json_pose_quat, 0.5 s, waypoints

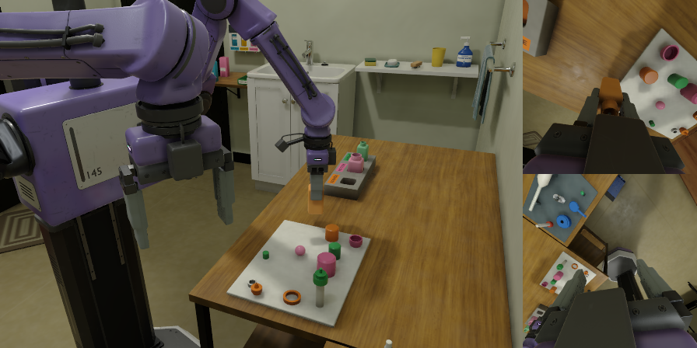R 556 -150 329, 0 0 -100, -36 -93 0, 94. L 379 382 96, 1 -1 -100, 62 -79 1, 38. Base. Camera 921 -404 595, -62 66 -43, 74 67 -3
{"right": {"position": [0.556, -0.150, 0.329], "rotation": [0.001, 0.984, -0.181, -0.002], "gripper": 0.094}, "left": {"position": [0.379, 0.382, 0.096], "rotation": [0.004, 0.945, 0.328, 0.001], "gripper": 0.038}, "base": [0.000, 0.000, 0.000]}

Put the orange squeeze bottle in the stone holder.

{"left": {"position": [0.359, 0.545, 0.117], "rotation": [0.000, 0.983, 0.185, 0.001], "gripper": 0.035}}
